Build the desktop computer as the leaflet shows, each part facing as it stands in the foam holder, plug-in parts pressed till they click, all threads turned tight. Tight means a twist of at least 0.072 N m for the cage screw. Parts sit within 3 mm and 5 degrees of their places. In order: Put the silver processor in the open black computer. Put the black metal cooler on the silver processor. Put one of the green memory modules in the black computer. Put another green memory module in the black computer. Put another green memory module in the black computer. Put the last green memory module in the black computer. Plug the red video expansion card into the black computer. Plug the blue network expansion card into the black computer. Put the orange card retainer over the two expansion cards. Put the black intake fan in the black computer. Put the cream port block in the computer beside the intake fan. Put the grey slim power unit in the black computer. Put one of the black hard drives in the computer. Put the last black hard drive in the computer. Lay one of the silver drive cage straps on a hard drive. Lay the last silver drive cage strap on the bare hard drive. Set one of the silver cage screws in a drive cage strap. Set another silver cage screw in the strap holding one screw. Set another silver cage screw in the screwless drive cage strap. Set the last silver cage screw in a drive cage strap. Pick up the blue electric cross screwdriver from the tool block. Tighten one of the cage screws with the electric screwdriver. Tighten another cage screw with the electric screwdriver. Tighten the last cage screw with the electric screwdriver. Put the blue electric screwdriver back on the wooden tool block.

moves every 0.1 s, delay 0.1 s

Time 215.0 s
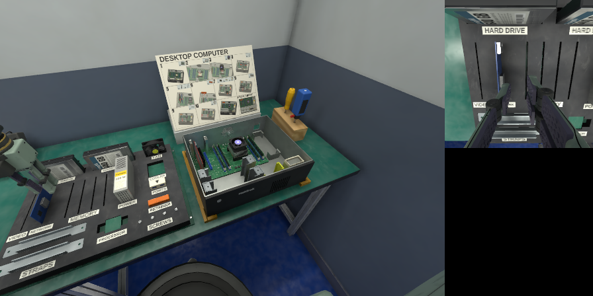C544 R367606322500600501593499536024e402560239

R483507493
R493504498
hold
hold
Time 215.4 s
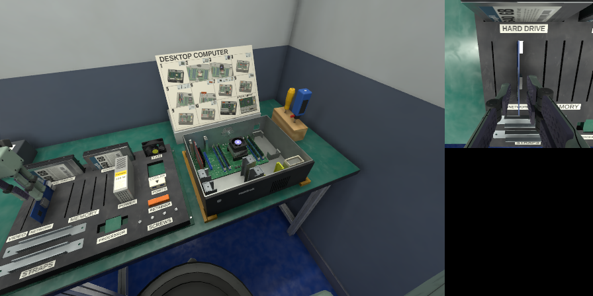C544 R361608319500600501593500536024e402561239

hold
hold
R500502500
R500506500
R500512500499500500500
